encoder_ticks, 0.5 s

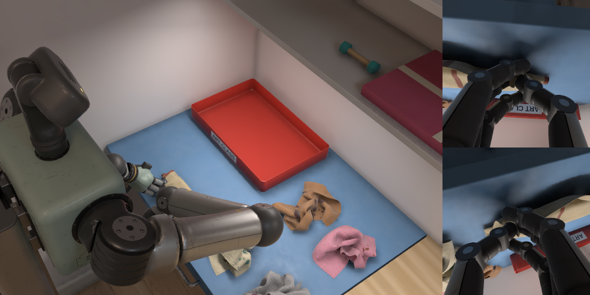R joints 68 11 -118 119 -57 -70 99, 369 39 36, 55 26 -80, -1 95 30, 0, tips 0 -8 144, 23 -7 143, 0 8 148, -23 -7 143. L joints -32 31 -21 132 16 -58 -70, 382 218 32, 60 -3 -80, 4 100 0, 0, tips 0 7 144, 23 7 143, 0 -10 149, -23 8 143. Torso joints 801. Base. Camera -92 -763 1349, 41 55 -73, 81 -59 1
2827,2178,708,3401,1403,1248,3180,0,0,-8,144,23,-7,143,0,8,148,-23,-7,143,1679,2398,1812,3553,2226,1387,1253,0,0,7,144,23,7,143,0,-10,149,-23,8,143,801,0,0,2048

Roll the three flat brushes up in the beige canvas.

2819,2180,707,3406,1400,1238,3181,0,0,5,138,23,-7,144,0,-5,143,-23,-8,143,1666,2404,1817,3554,2224,1398,1259,0,0,-4,138,23,7,143,0,6,143,-23,8,143,801,0,0,2048
